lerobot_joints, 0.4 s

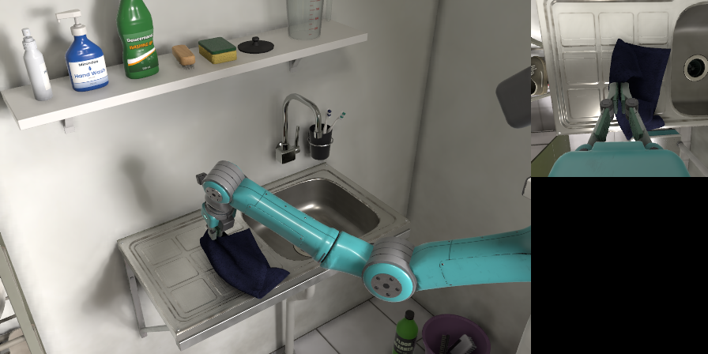R joints -33 56 57 -16 -94 29, 1045 411 953, 42 -6 -90, 0 -100 6, 3. Camera 86 851 1790, 71 -44 -54, -54 -84 -2
{"j1.pos": -33.4, "j2.pos": 56.2, "j3.pos": 57.3, "j4.pos": -16.5, "j5.pos": -93.7, "j6.pos": 28.8, "grip.pos": 3}

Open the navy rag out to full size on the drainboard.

{"j1.pos": -33.9, "j2.pos": 56.2, "j3.pos": 57.5, "j4.pos": -17.3, "j5.pos": -93.1, "j6.pos": 29.2, "grip.pos": 0}
